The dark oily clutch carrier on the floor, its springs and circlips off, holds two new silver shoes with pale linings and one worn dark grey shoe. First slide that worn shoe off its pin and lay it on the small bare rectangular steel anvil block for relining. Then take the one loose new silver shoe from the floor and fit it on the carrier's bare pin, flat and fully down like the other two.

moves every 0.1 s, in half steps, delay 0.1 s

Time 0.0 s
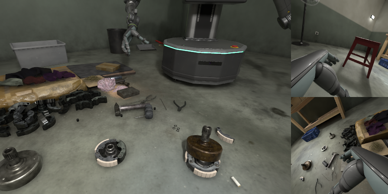C528 R489543492560554440420531448114t518487647i525624648m505625649r485625645l467623622e472476617 L722543419441556442444524580114t518513647i525376648m505376649r485375645l467377622e749502553

hold
Rm500498500
Ri497500500m500477498r500488501l500497501
Ri495500500m500448482r500451492l502474508
Ri494500499m502435454r502430465l507437495
Rm503452449r503439437l509428462
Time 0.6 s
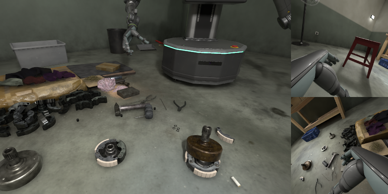C528 R489543492560554440420531448093t518487647i520622649m505573631r485577636l469594630e472476617 L722543419441556442444524580114t518513647i525376648m505376649r485375645l467377622e749502553

Rm502479463r503471444l505453445
Ri499504499m501495485r501494468l502486454
Rm500498492l500500480
Ri499500500m500500494r500500497l501500495
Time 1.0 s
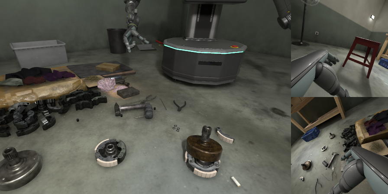C528 R489543492560554440420531448082t518487647i518623648m507552593r488548580l474546573e472476617 L722543419441556442444524580114t518513647i525376648m505376649r485375645l467377622e749502553

R493500488499500504500t500503501i500494501l501500498 L492490500498502501500
R484500467499502512500t500507501i500490501 L480478499496504501500
R469500436498504522500t500510501i500490500 L461460498493508502500
R460500411500508531500t500511500i500490499 L446446500491510504500
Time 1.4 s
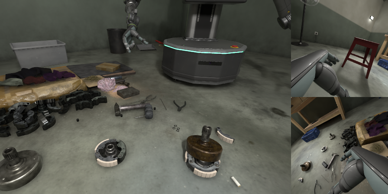C528 R487543488556556439418527449071t518494648i518613649m507552589r488548578l475546572e471479614 L719540419439554442446525580114t518513647i525376648m505376649r485375645l467377622e750502553

R453502390501510535500t500511500i500490500 L435436501488512505500
R450502377502512538500t500511500i500490500 L435434503486514507500
R450502369502512538500t500511500i500489500 L441438505486512505500
R453502363505512536500t500511500i500489500 L453448504488510505500
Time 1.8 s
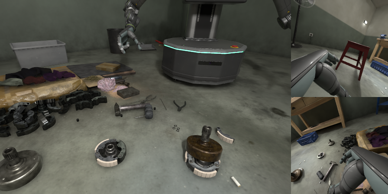C528 R478544469541566437412510453051t518507648i518600649m507552589r488548578l475546572e472495600 L709530419434549443450529582114t518513647i525376648m505376649r485375645l467377622e749502553

R456502360508512533500t500511500i500489500 L468462504
R463502358508512531500t500510500i500489500 L482478504
R468504357511512528500t500510500i500489500
R474504357511510528500t500510500i500488500 L498496501500502500500
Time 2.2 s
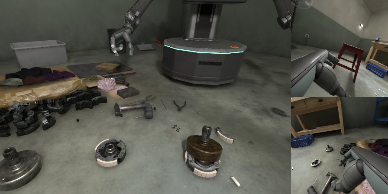C528 R471545446524575438409496459031t518520648i518586649m507552588r488548578l475546571e476512576 L704526420432546443452531582114t518513647i525376648m505376649r485375645l467377622e749502553

R479504354514510524500t500510500i500489500
R485502353515508523500t500510500i500495500
R492502351517506521500t500511500i500495500
R498502351518506519500t500505499i500493499m500500499l500500499
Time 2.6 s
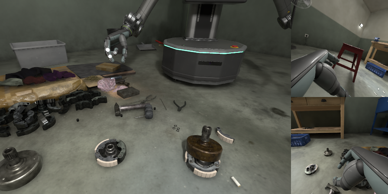C528 R468546423512582444408487462015t518532648i518577649m507552588r488548578l475546571e483523548 L704526420432546443453531582114t518513647i525376648m505376649r485375645l467377622e749502553

R505502350520504518500t502517495i503478494m500500497r500500497l500500497
R511502350521502516500t500501500i499500500m500500501r500500501l500500499
R517502349523498516500t500505499i500497499m500500501r501500500
R523504351523496514500t499494502i498512503r500500502
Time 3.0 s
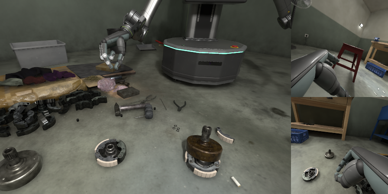C528 R468547399503588453409483462003t519540647i519568648m507552588r488548578l474546570e492525519 L704526420432546444453531583114t518513647i525376648m505376649r485375645l467377622e750502553

R529504351523496514500
R535502352523494514500
R541502354525492515500
R546502357525488515500 L499496502
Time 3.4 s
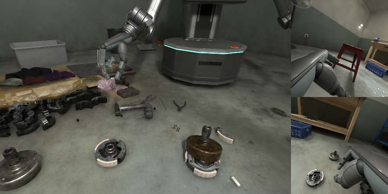C528 R473548376498594466412482456008t518537648i518574649m507552589r488548579l474546570e502519491 L704526420432546444453531583114t518513647i525376648m505376649r485375645l467377622e750502553

R548504366525488515500
R546502380523488514500
R542502404519490513500
R534500426514490510500
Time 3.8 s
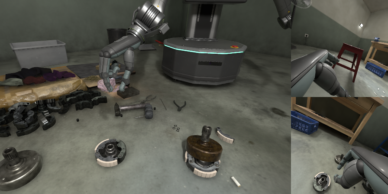C528 R480549356492597479416482448009t518537648i518574649m507552589r488548579l474546570e512505468 L704526420432546444453531583114t518513647i525376648m505376649r485375645l467377622e750501553

R522500454509492506500
R512500476
R504500491501498502500
hold
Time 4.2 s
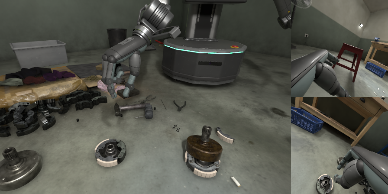C528 R483549350490598482419481445009t518537648i518574649m507552589r488548579l474546570e515499461 L704526420432546444453531583114t518513647i525376648m505376649r485375645l467377622e750501553

R500498500
hold
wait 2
L499494502
hold
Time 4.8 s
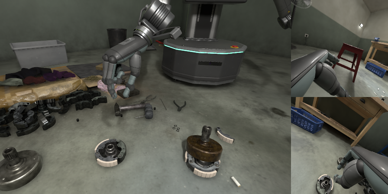C528 R483549350489598482419481445009t518537648i518574649m507552589r488548579l474546570e515499461 L704526420432546444453531583114t518513647i525376648m505376649r485375645l467377622e750501553

hold
hold
hold
R498502501 L499498502
R499510502e501510498 L499508502e498514499
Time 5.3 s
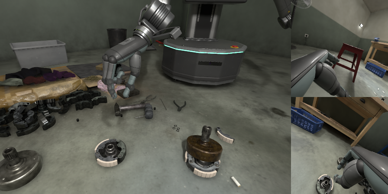C528 R483549350489598482419481445009t518537648i518574649m507552589r488548579l474546570e515499461 L704525420432546444453531583114t518513647i525376648m505376649r485375645l467377622e750501553

R499524502e501526498 L499522502e498528499
R499540502e501542498 L500538500e498544499
R500554500e502550499 L500552500e496556499
R500562500e503552497 L500562500e492564500
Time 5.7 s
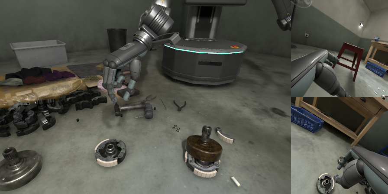C528 R483555350489598482419481445009t518537648i518574649m507552589r488548579l474546570e515505461 L704531420432546443453531582114t518513647i525376648m505376649r485375645l467377622e750507553

R500562500e503552497 L499560502e492564500
R500556500e502552499 L499556502e494560500
R500552500e501552498 L499552502e498556499
R500552500e501554498 L500552500e498558499
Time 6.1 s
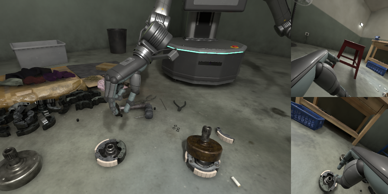C528 R483565350489598482419481445009t518537648i518574649m507552589r488548579l474546570e516513461 L704541420432546443453531582114t518513647i525376648m505376649r485375645l467377622e749516553

R499554502e501554498 L500554500e498558499
R499552502e500554500 L500550500e499556498
R499552502e501552498 L499550502e498554499
R500548500e501552498 L499546502e501552498
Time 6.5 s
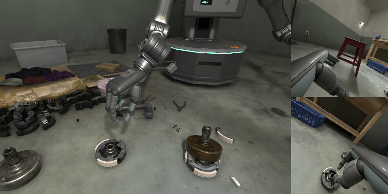C528 R483574350489598482419481445009t518537648i518574649m507552589r488548579l474546570e516522461 L704550420432546443452531582114t518513647i525376648m505376649r485375645l467377622e749525553

R500550500e501552498 L499550502e500554500
R500550500e501552498 L500548500e501554498
R500550500e501552498 L500548500e501554498
R500552500e501552498 L500550500e498556499
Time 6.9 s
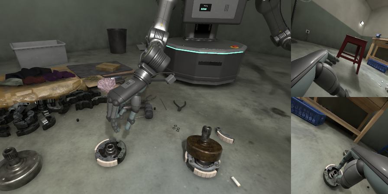C528 R483583350489598482419481445009t518537648i518574649m507552589r488548579l474546570e516531461 L704559420432546443453531582114t518513647i525376648m505376649r485375645l467377622e749534553

R500550500e501552498 L500550500e500556500
R499546502e498554499 L499544502e502552499
R499534502e498550499 L499532502e509542498
L499518502
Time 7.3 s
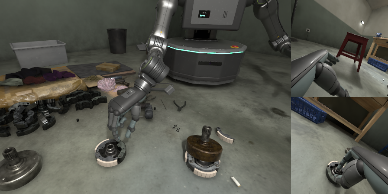C528 R483590350489598482419481445009t518537648i518574649m507552589r488548579l474546570e515539461 L704566420432546443452531582114t518513647i525376648m505376649r485375645l467377622e749542553

hold
R500500500 L500498500
hold
hold
R502514501500504500500
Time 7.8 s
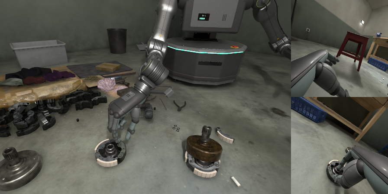C528 R483591350489598482419481445009t518537648i518574649m507552589r488548579l474546570e515541461 L704567420432546444453531583114t518513647i525376648m505376649r485375645l467377622e750543553

R504528499500506500500
R504542499
R502546501498504499500
R502540501
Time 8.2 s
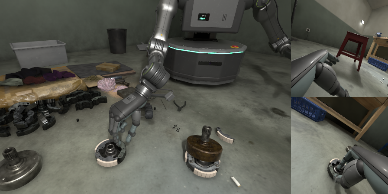C528 R483596350489598483418481447009t518537648i518574649m507552589r488548579l474546570e517540460 L704568420432546444453531583114t518513647i525376648m505376649r485375645l467377622e750543553

R501530502
R502520501
R500516500500500500500
hold
